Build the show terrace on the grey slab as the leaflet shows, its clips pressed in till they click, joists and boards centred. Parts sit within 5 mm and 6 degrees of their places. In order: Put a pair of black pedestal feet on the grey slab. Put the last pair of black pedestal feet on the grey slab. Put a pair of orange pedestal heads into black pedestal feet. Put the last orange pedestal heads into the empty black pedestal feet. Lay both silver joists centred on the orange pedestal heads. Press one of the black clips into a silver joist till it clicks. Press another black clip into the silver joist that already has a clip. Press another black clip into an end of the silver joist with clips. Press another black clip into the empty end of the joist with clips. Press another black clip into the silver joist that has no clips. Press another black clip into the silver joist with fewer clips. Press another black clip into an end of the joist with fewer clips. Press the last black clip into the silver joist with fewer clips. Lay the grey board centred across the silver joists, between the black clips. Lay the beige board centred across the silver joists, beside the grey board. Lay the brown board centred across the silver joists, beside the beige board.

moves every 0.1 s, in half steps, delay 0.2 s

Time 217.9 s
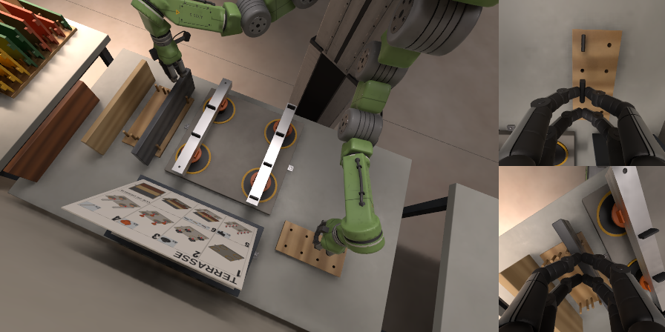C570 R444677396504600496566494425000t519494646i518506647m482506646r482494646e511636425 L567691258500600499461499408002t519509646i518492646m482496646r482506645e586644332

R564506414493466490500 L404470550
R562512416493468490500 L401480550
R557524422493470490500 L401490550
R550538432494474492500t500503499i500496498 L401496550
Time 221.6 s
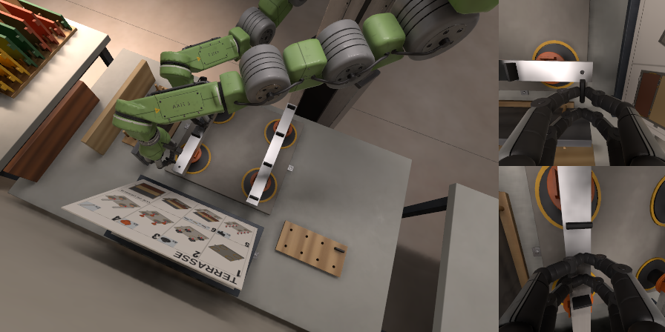C570 R468693361519598492590479462000t519498644i518507646m482506645r482497645e513642417 L440683320500600500461500408002t519509646i518492646m482496646r482506645e513602337

L525514491
L524512492
L515512495
L506512500
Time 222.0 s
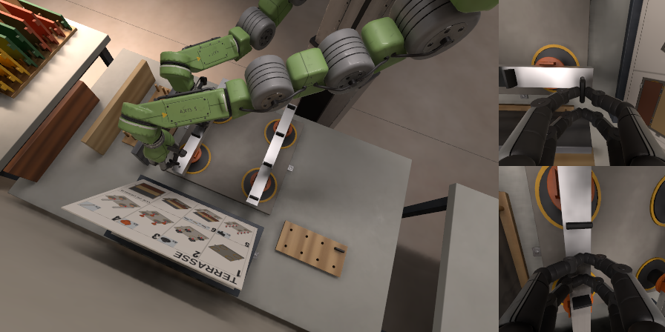C570 R468693361519598492590479462000t519498644i518507646m482506645r482497645e513641417 L443685319500600500461500408002t519509646i518492646m482496646r482506645e517610337

L500514500
L500514500500502500500
L501510499
hold
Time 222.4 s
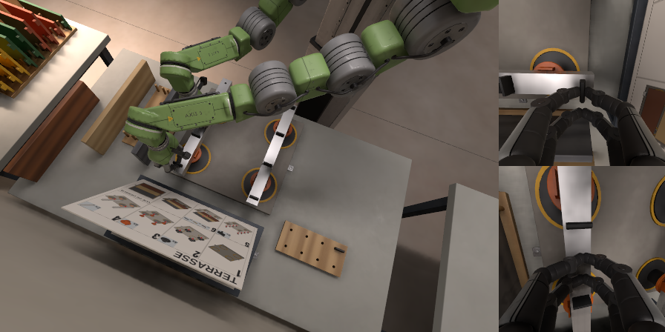C570 R468693361519598492590479462000t519498644i518507646m482506645r482497645e513641417 L445688319500600500461500408002t519509646i518492646m482496646r482506645e518613337

hold
hold
L501502501
L501508501
L501512501
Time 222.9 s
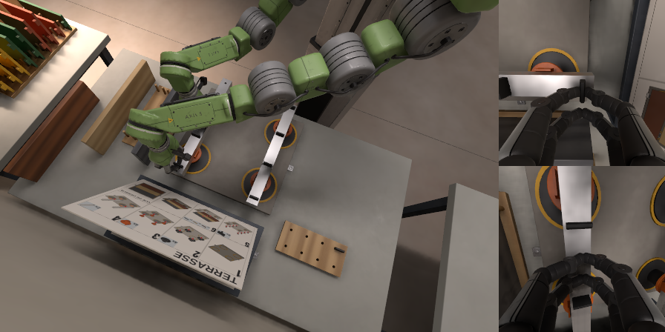C570 R468693361519598492590479462000t519498644i518507646m482506645r482497645e513641417 L445689319500600500460500408002t519509646i518492646m482496646r482506645e518613337

L500512500
L501512499
L503510500
L504514501
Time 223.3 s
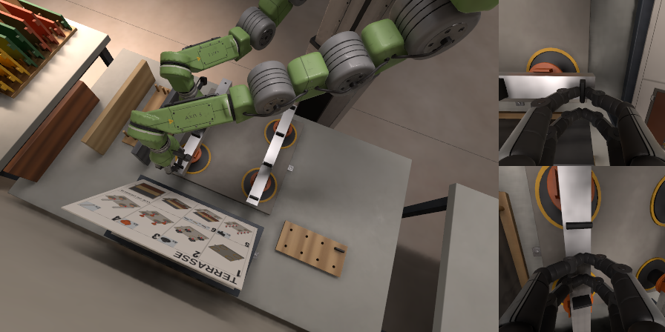C570 R468693361519598492590479462000t519498644i518507646m482506645r482496645e513641417 L444691319500600500460500408002t519509646i518492646m482496646r482506645e518613337

L503516500
hold
hold
L503500500t500481490i500529484m500527483r500474484
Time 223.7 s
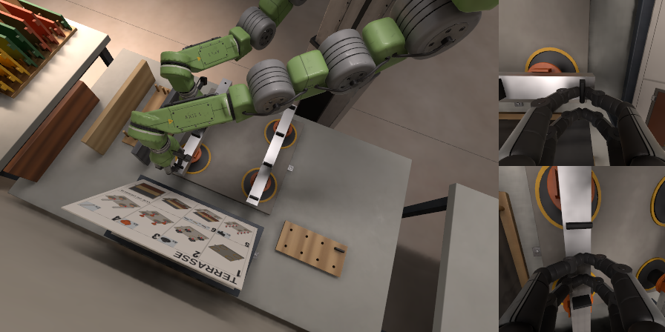C570 R468693361519598492590479462000t519498644i518507646m482506645r482496645e513641417 L444692319500600500460499408001t519509646i518491646m482496646r482506645e517612337

Lt500493497i500511496m500510496r500490496
L503502500t500500499i500499500m500499500r500501500
Lt500501500i500499500
L503500500t500501499i500499499m500499499r500501499
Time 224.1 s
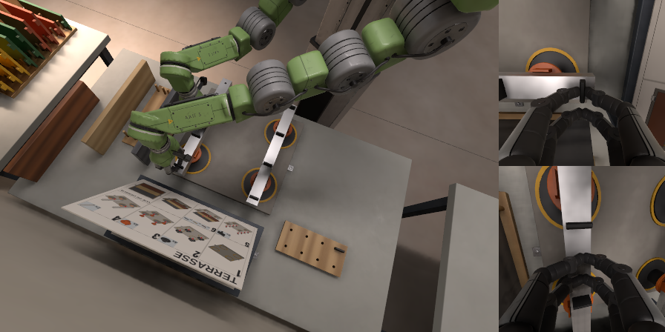C570 R468693361519598492590479462000t519498644i518507646m482506645r482497645e513641417 L444692319500600500460500408002t519510646i518491647m482496646r482506646e517612337

L503496500t500501500i500498500m500499500r500501500
L507474498t500505500i500494500m500493500r500506500
L514450494t500507500i500494500m500491500r500507500
L545454479t500505500m500491500r500507500
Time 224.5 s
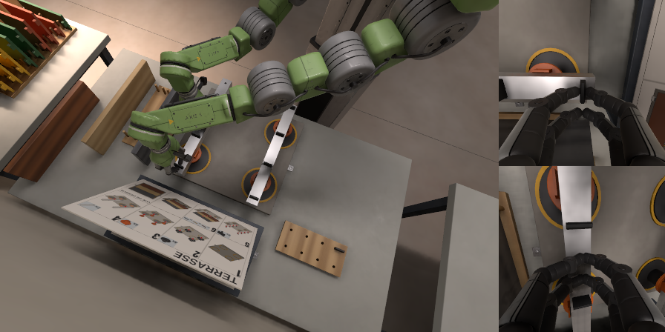C570 R468693361519598492590479462000t519498644i518507646m482506645r482497645e513641417 L445691319500600500460500408008t519513646i518488646m482493646r482509646e519614337

L578470463t500501500
L596486456
L599496453
L597502452
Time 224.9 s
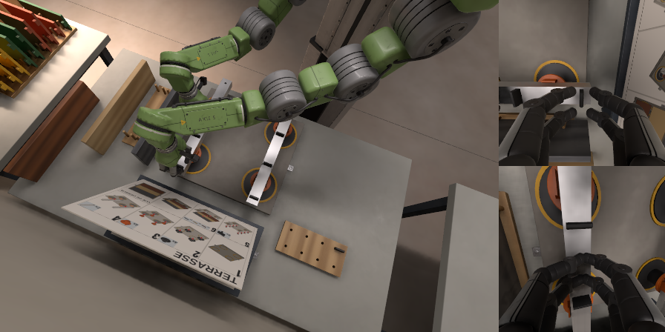C570 R468693361519598492590479462000t519498644i518507646m482506645r482497645e513641417 L456682313499600500460499408019t519518646i518483646m482484646r482516646e533624336

L596502453
L598502454
L599502453
L597502451
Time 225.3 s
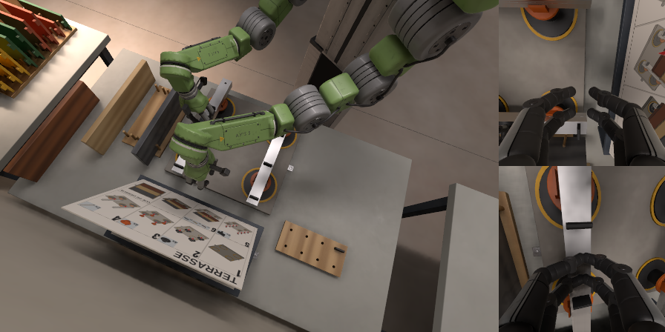C570 R468693361519598492590479462000t519498644i518507646m482506645r482497645e513641417 L477682303499600500460499408018t519517646i518483646m482483646r482516646e549632335

L596502453501498499500
L596502453
L598500454e552518503
L596500456e550518503
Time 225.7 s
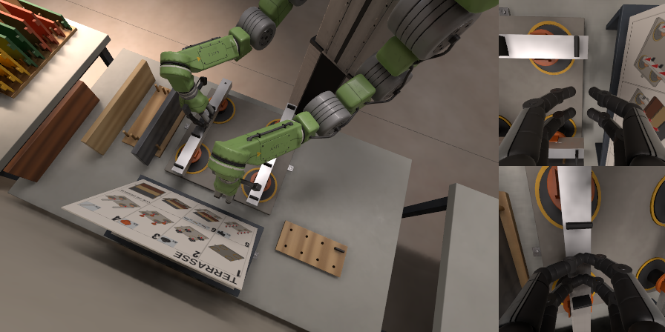C570 R468693361519598492590479462000t519498644i518507646m482506645r482497645e513641417 L499682293499600500461500408018t519517646i518483646m482483646r482516646e563636335

L596502453e545512504
L596502453e541508503
L596502456e538510503
L595500454e534508502
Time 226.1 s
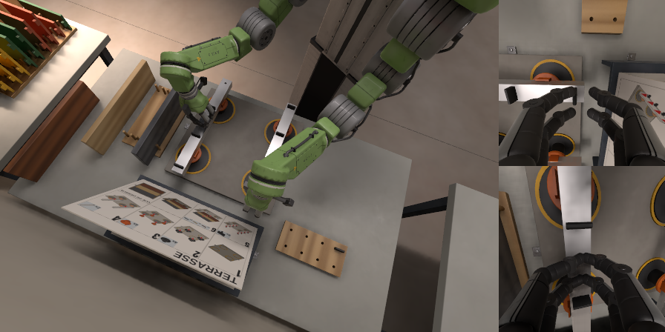C570 R468693361519598492590479462000t519498644i518507646m482506645r482497645e513642417 L520682282499600500461500408018t519517646i518483646m482483646r482516646e574639335

Re504504504 L595500454e528508496
L595500454
L596500456
L596500456
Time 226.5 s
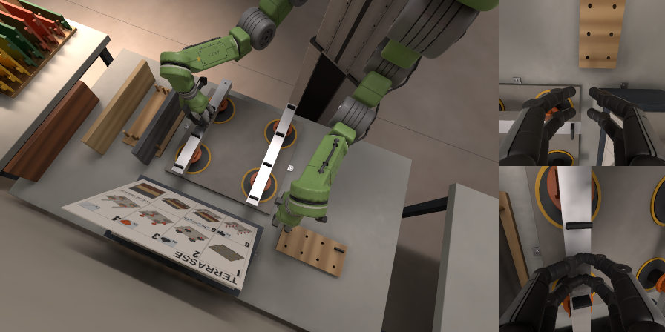C570 R468693361519598492590479462000t519498644i518507646m482506645r482497645e513641417 L541683272499600501461500408018t519517646i518483646m482483646r482516646e581641335

L595502454
L595506454
L593512456
L589524457
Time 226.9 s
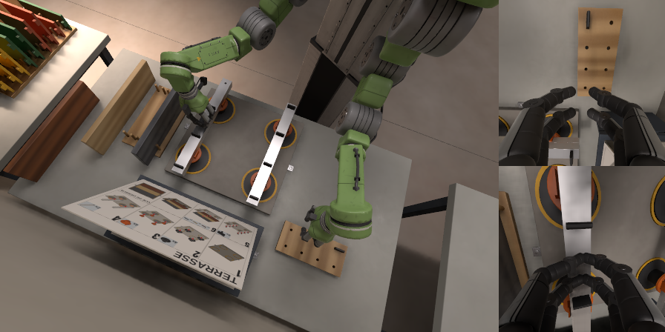C570 R468693361519598492590479462000t519498644i518507646m482506645r482497645e513641417 L562683262499600501461500408018t519517646i518483646m482483646r482516646e585642332

L584538460
L572556466
L554570474
L529564486
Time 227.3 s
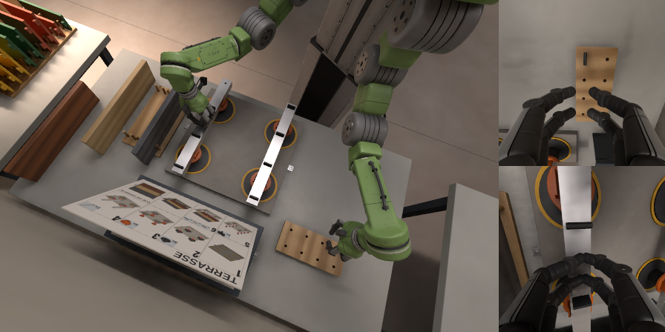C570 R468693361519598492590479462000t519498644i518507646m482506645r482497645e513641417 L581690253499600501461501408018t519517646i518483646m482483646r482516646e590646326

L510548495
L501526501
L497508503
hold
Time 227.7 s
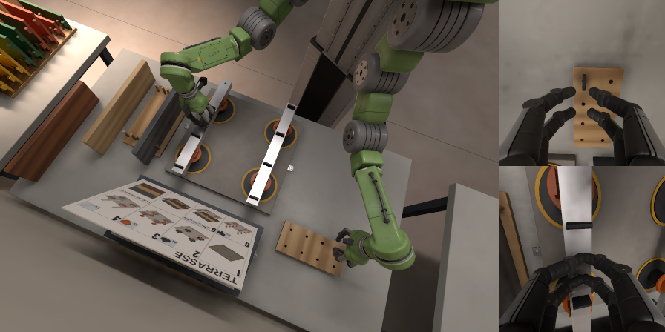C570 R468693361519598492590479462000t519498644i518507646m482506645r482497645e513641417 L588701250499600501461501408018t519517646i518483646m482483646r482516646e591649326

L499500501
L499500501
hold
hold
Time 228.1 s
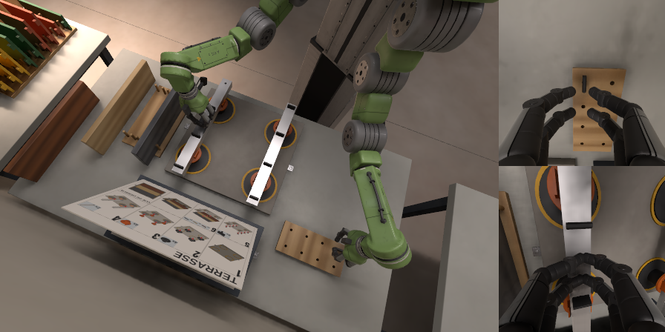C570 R468693361519598492590479462000t519498644i518507646m482506645r482497645e513641417 L587703250499600500461500408018t519517646i518483646m482483646r482516646e591650326

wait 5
L496522499
L491546497499498499500
L493550499
L497538500499500499500
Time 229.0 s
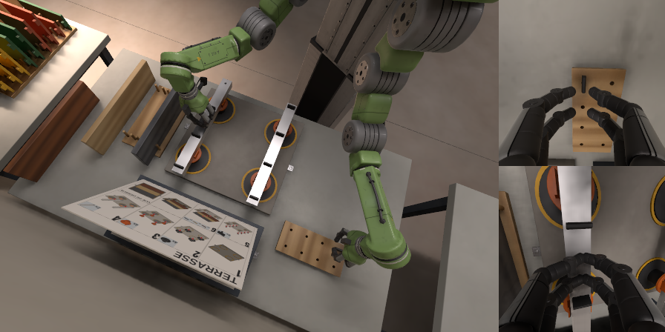C570 R468693361519598492590479462000t519498644i518507646m482506645r482497645e513641417 L587706250500600501461500408018t519517646i518483646m482483646r482516646e590651326

L499520501
L499506501
L499500501
hold
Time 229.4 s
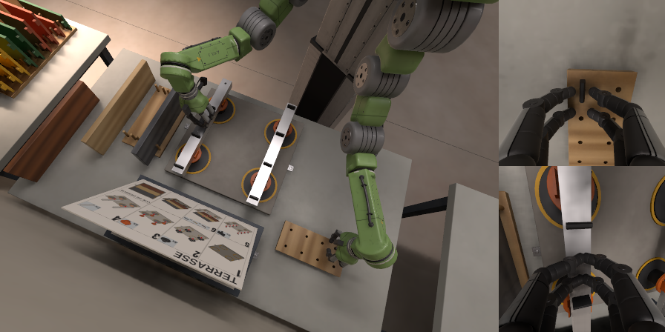C570 R468693361519598492590479462000t519498644i518507646m482506645r482497645e513641417 L586713249500600500462500408018t519517646i518483646m482483646r482516646e590652326

Ri500462475m500465476r500532478 Lt500498500i500502500m500502500r500499500
R503506506t500514492i500471484m500474485r500523486 Lt500496500i500505500m500504500r500497500
R503500506t500499499i500491495m500493496r500505497
R502498504t500488502i500506500m500507500r500490501 Lt500496500i500505500m500504500r500497500
Rt500488502i500508500m500509501r500489502 Lt500496500i500505500m500504500r500497500
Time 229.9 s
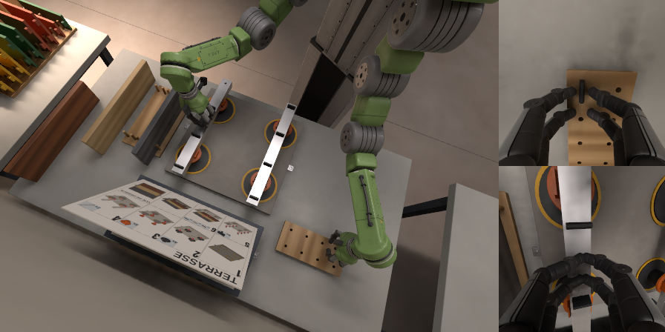C570 R468693361519598492590479462000t519498644i518507646m482506646r482496645e513641417 L586714249500600500462500408015t519515646i518485646m482485646r482516646e590652326

R500500506 Lt500496500i500505500m500504500r500497500
Rt500492503r500493502 Lt500498501i500501500m500504501r500496501
Rt499492503r500494502 L500498503t500501500m500504500
Rt499492503r500494502 Li500500499m500505500r500496500
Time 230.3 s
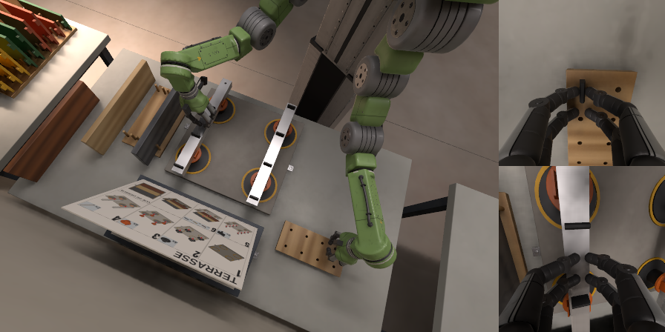C570 R468692361519598492590479462008t519490645i518513646m482513646r482489645e514641417 L586714249500600500462500408006t519511647i518489647m482489646r482512646e590652326

Rt500491503r500494502 Lm500505500r500494500
Rt500491503r500493502 Lt500494498i500508497m500507497r500493497
Rt500490503 Lt500483493i500522489m500520488r500480489
R497500506r500493502 L499494501t500475487i500534480m500531478r500469479
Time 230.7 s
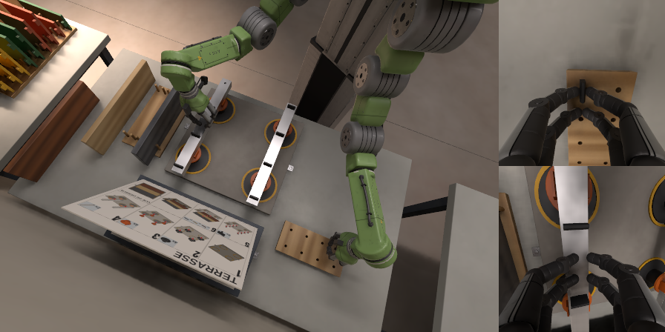C570 R468692361519598492590479462011t518488645i518515646m482515647r482487646e514641417 L586713249500600500462500408008t519512647i518489647m482494647r482508647e590652326

R497480506t500490503 L499470501t500474485i500536476m500533476r500466476
R499456504t500492503r500495502 L500444503i500537476
R500430503t500501500r500501500 L500438503i500536476
R503420503t500506498r500504499 L503448503
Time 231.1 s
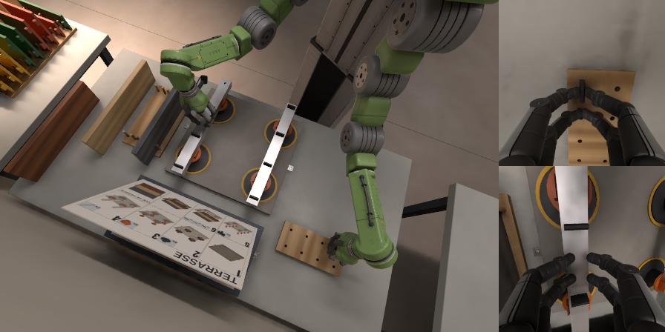C570 R468690362519598492590479462019t518480648i518515646m482515647r482482647e514640417 L586711249500600500462500408002t519509646i518491646m482496645r482506645e590651326

R501432501e494448495 L503470503e500494494
R501452501t500504499r500503499 L501488501
R501474501
hold
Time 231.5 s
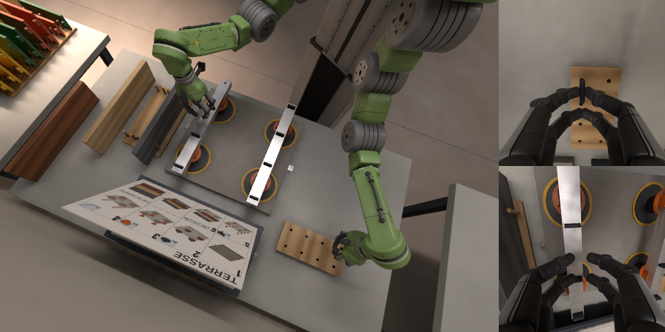C570 R468674362519598492590480462016t518484647i518515646m482515647r482484647e513629417 L586700249500600500462500408002t519509646i518491646m482496645r482506645e590649326

hold
hold
hold
hold
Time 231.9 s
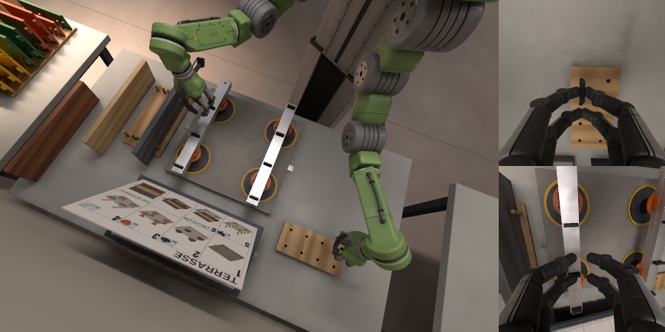C570 R468672361519598492590479462014t518485647i518515646m482515647r482485647e513629416 L586700249500600500462500408002t519509646i518491646m482496645r482506645e590649325

hold
L502500504
hold
hold
hold
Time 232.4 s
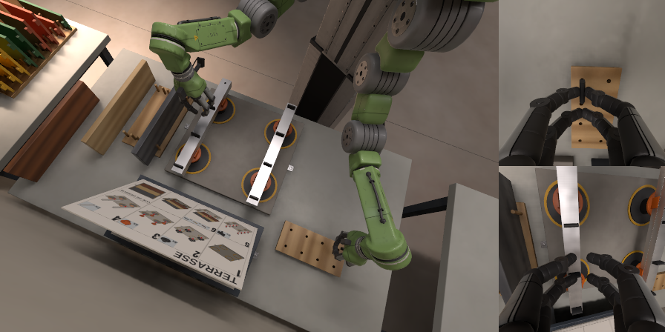C570 R468672361519598492590479462014t518485647i518515646m482515647r482485647e513629416 L586701249500600500462500408002t519509646i518491646m482496645r482506645e590649326

L501498501 B500498501
B500492505
B499484510
B498476516
B498467521
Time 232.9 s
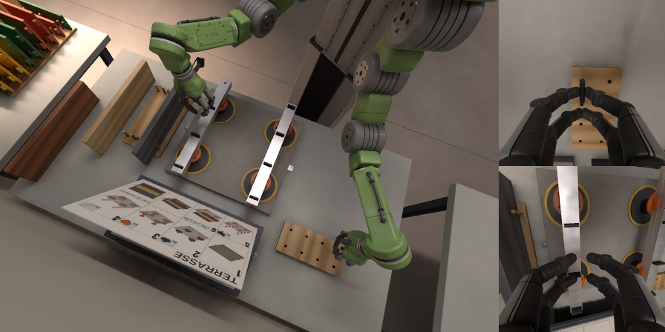C570 R468672361519598492590480463014t518485647i518515646m482515647r482485647e512629417 L587701250500600500462500407002t519509646i518491646m482496645r482506645e590649327

B498459525
B498453529
B498448533
B498443536
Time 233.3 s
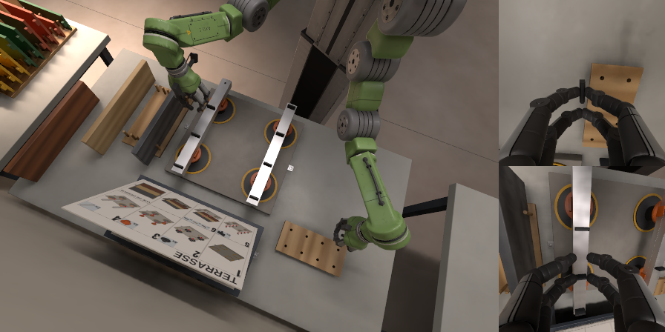C570 R463672366519598493593480468014t518485647i518515646m482515647r482485647e503629425 L588701262500600500468500405002t519509646i518491646m482496645r482506645e587649339

B498439539
B498435541
B498433542
B498432543
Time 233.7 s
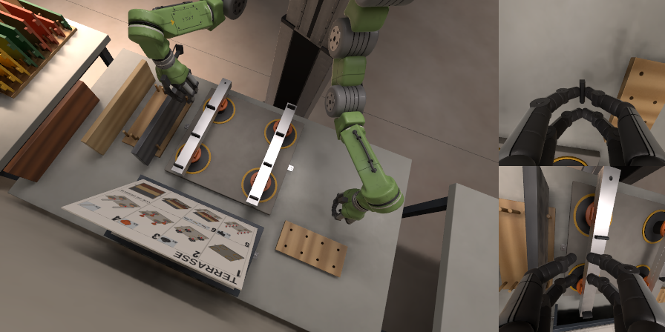C570 R453672374520598495595479478014t518485647i518515646m482515647r482485647e487629436 L589701284500600500478500402002t519509646i518491646m482496645r482506645e580649360

B498432543
B498434542
B498436541
B498439539
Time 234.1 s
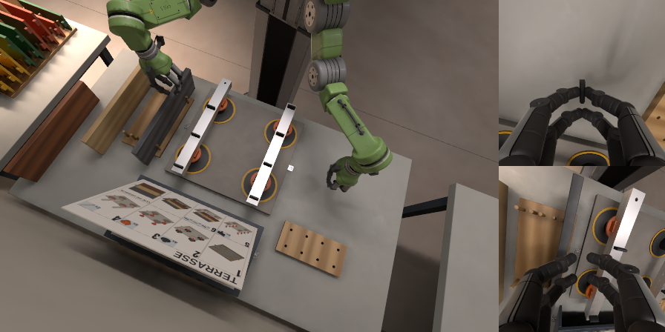C570 R440672382521598498597479491014t518485647i518515646m482515647r482485647e466629447 L587700311500600500491500400002t519509646i518491646m482496645r482506645e568649384

B498443536
B498449532
B498455529
B498461525
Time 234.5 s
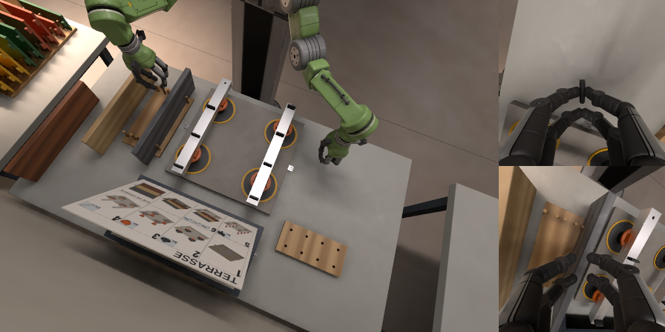C570 R426672388521598501598479504014t518485647i518515646m482515647r482485647e442629457 L581700336501600500504500400002t519509646i518491646m482496645r482506645e551649409

B498468520
B499476515
B499485510
hold
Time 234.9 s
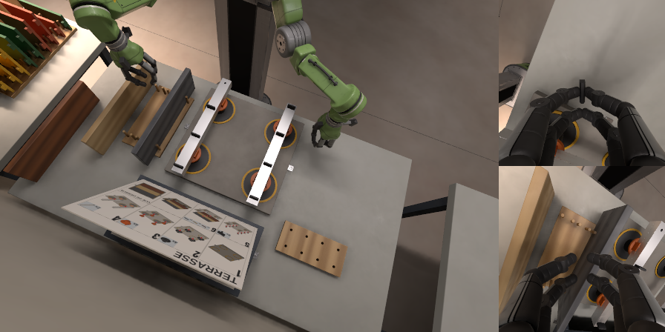C570 R419672390521598502597479510014t518485647i518515646m482515647r482485647e432629459 L577700349501600500511500401002t519509646i518491646m482496645r482506645e544649417

hold
hold
hold
hold
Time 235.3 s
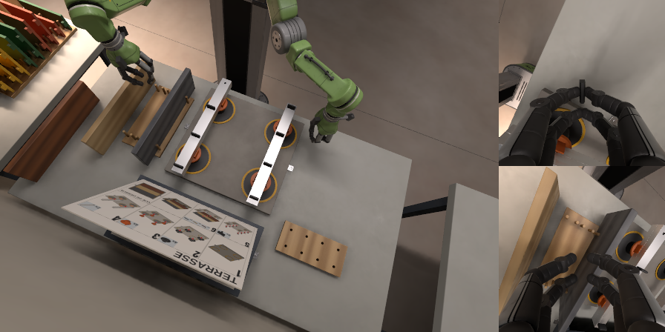C570 R418672390521598502597479512014t518485647i518515646m482515647r482485647e429629460 L576700352501600500513500401002t519509646i518491646m482496645r482506645e542649420

hold
Rt500502500i500499500m500498500r500502500 L490468503
Rt500505500i500496500m500495500r500505500 L484440501500502500500
Rt500505500m500495500r500505500 L462426499500504500500
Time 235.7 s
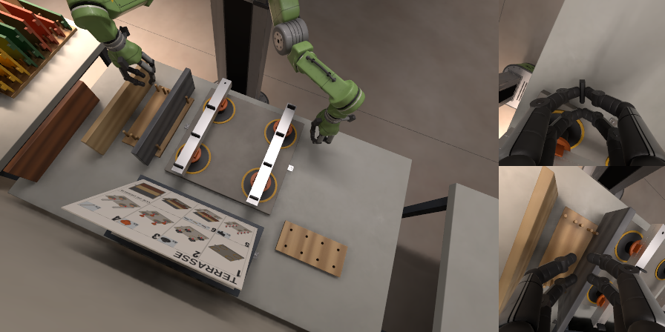C570 R418672390520598502597479512014t518485647i518515646m482515647r482485647e429629460 L577701352500600500513500401002t519509646i518491646m482496645r482506645e542649420

Rt500505500i500496500m500495500r500505500 L439426498500506500500
Rt500505500i500496500m500495500r500505500 L418438498500510500500
Rt500505500i500496500m500495500r500505500 L404454500501512502500
Rt500504500i500496500m500495500r500505500 L394468503503512501500
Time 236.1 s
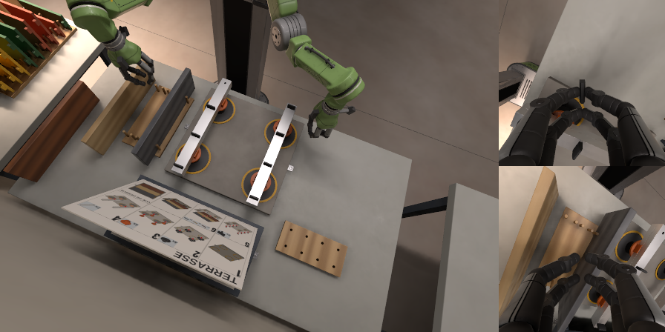C570 R418672390520598502597479512004t518491647i518511646m482510647r482490647e429629460 L566685351501600499509499400002t519509646i518491646m482496645r482506645e538643421

Ri500495500 L392478504503510501500
Rt500503499i500496499m500495498r500505498 L392488508501512502500
Rt500505497i500493497m500492496r500508496 L393494514501514502500
Rt500504498i500495498m500493497r500506497 L394498522501514502500
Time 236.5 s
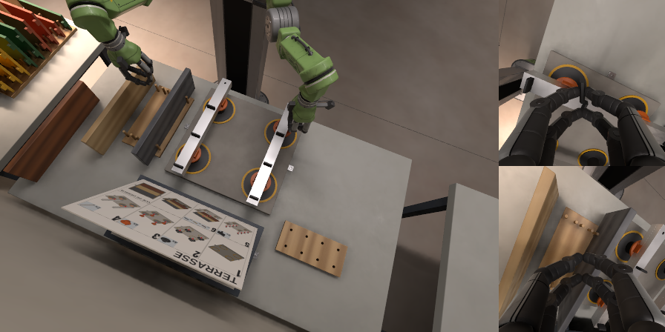C570 R418672390520598502597479512000t518495647i518508647m482507648r482493648e429629460 L544678351501600500501500400002t519509646i518491646m482496645r482506645e531640424

R504500501t500505498i500495497m500493497r500507497 L394500531501512502500
R524506489499508498500 L398500542501512502500
R549514475499516496500e509514487 L403500551501514502500
R570522462501520496500i500494498 L409500559501514502500
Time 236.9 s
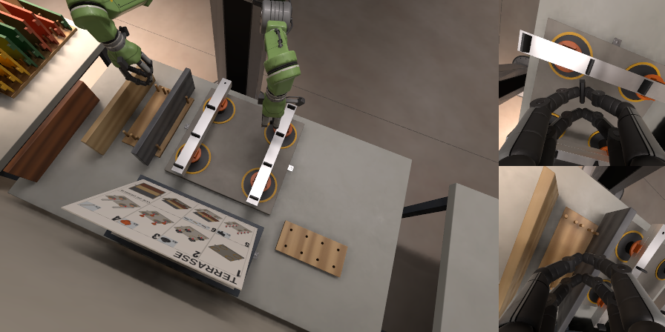C570 R418672390520598502597479512000t518495647i518508647m482506647r482494647e429629460 L524678355501600500492500400002t519509646i518491646m482496645r482506645e528639428

R584528453501524496500t500503498i500494498m500494497r500506497 L416500568501514502500
R589528449498528494500i500495498 L423502576503514501500
R592528451498528492500 L429502583503514501500
R592528451498528492500 L435500587501512502500e522476550
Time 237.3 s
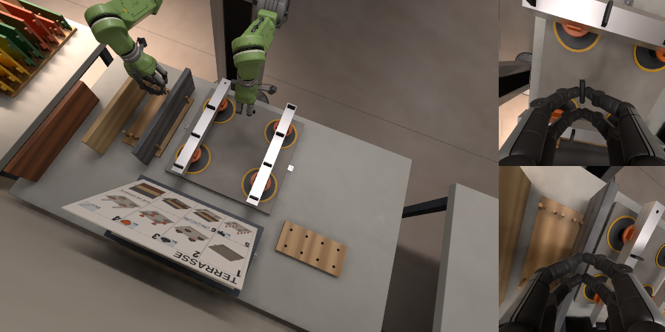C570 R435678381524597500597476495000t518496646i518508647m482506647r482494647e433636454 L501678369501600499480500402002t519509646i518491646m482496645r482506645e526638440

R590528451496528495500 L440500592501512502500e527474546
R588528452496528495500m500495497e515516487 L444502597503514501500e528488537
R585526455496526493500r500505497 L448502598503512501500
R570520462496522493500m500495498r500505498 L452504594503512501500
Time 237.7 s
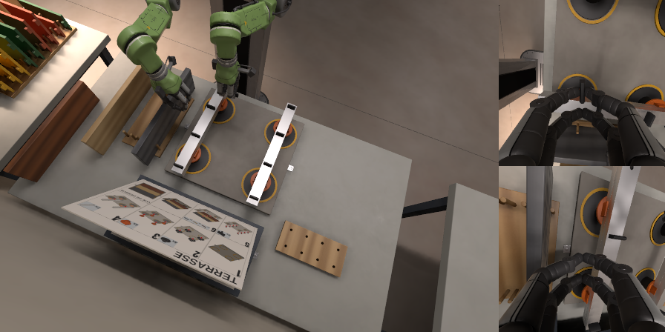C570 R454685369526596494593473476000t518495646i518508646m482506647r482494647e438641448 L488678388501600499471499404002t519509646i518491646m482496645r482506645e532635450

R548518473496516495500t500503499e508504493 L456512589503510501500e528508508
R525518486i500496498m500495498e506498498 L468520566503508501500e518518503
R508522498 L481524539
R497522505 L491516519
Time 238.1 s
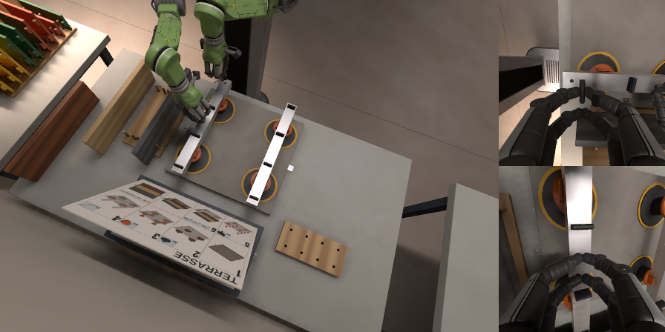C570 R467689362529595488588469463000t518495646i518508646m482506647r482494646e442641445 L478680407501600499463500407002t519509646i518491646m482496645r482506645e537636452

R494518506r500504498 L497508509
R495516506t500506497i500489496m500489495r500510495 L499502504
R497514505t500515491i500475486m500474485r500523486
Rt500522485i500463475m500463474r500534476
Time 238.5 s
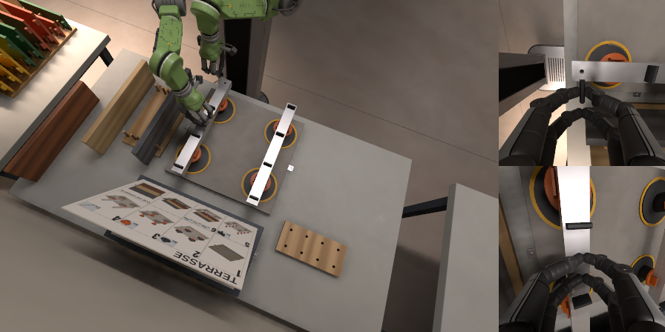C570 R467692362529595487587468463000t518498645i518509647m482507647r482495646e441642446 L476683411501600500462500408002t519509646i518491646m482496645r482506645e538637452

R499512504t500522486i500463475m500463474
Rm500463474
hold
hold
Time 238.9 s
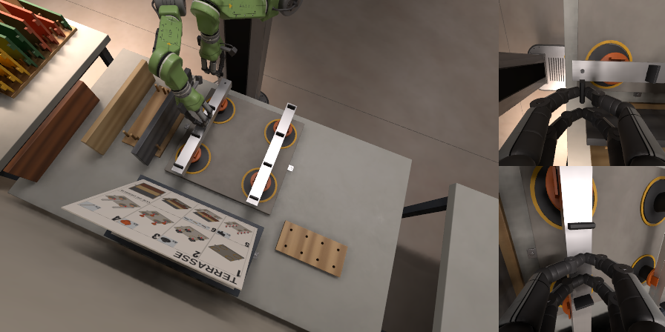C570 R467693362529595487587468464000t518500644i518509646m482506646r482497644e441642446 L476683411500600500462500408002t519509646i518491646m482496645r482506645e538637452

Ri500463475m500462474r500533477
L500500500
L501500497
hold
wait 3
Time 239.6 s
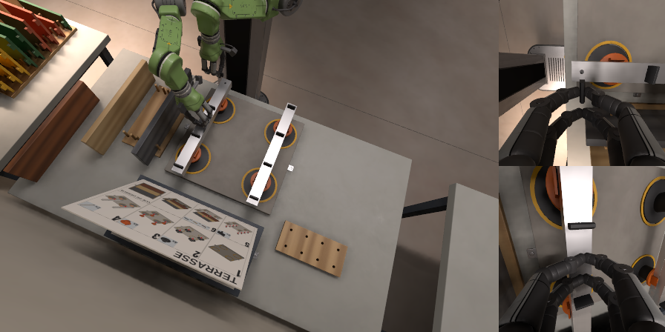C570 R467693362529595487587468464000t518500644i518509646m482506646r482497644e441642446 L476683410500600500462500408002t519509646i518491646m482496645r482506645e538637452

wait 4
L510506499498502501500
L520512496496504501500
L525514494494504502500
L524514495494504502500
L514514498
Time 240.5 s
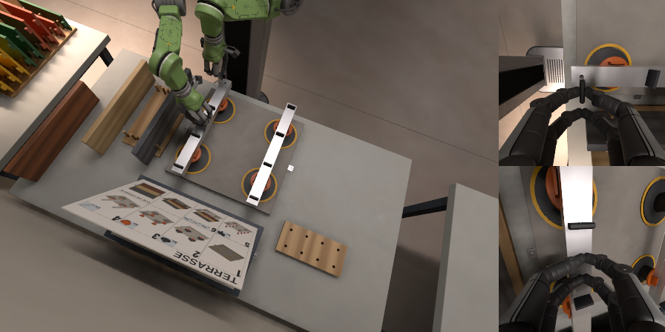C570 R467693362529595487587468464000t518500644i518509646m482506646r482497644e441642446 L480685409500600498460498408002t519509646i518491646m482496645r482506645e541639455

L504514499
L500514500
L500514500
L498510501
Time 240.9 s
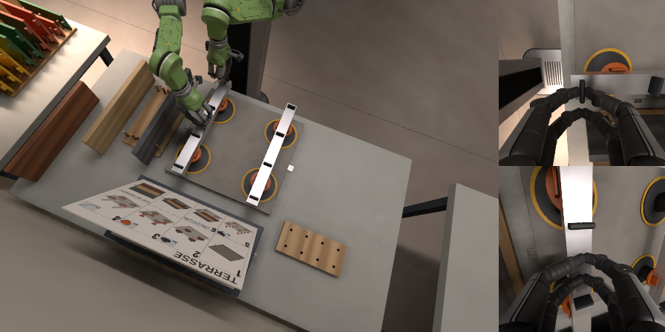C570 R467693362529595487587468464000t518500644i518509646m482506646r482497644e441642446 L482688409499600496459496409002t519509646i518491646m482496645r482506645e542640456

hold
hold
hold
L501502502
L501508502
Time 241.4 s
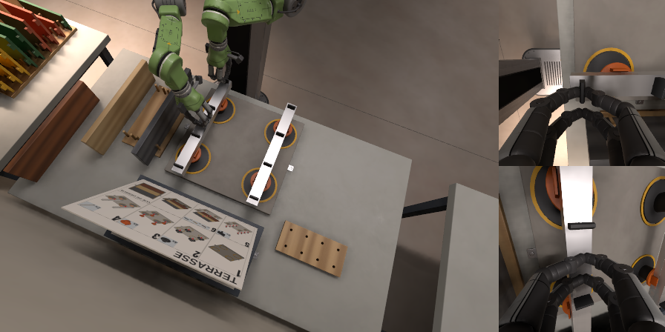C570 R467693362529595487587468464000t518500644i518509646m482506646r482497644e441642446 L482690409499600496459496409002t519509646i518491646m482496645r482506645e542641456

L500510500
L500508500
L500508500
L500508500
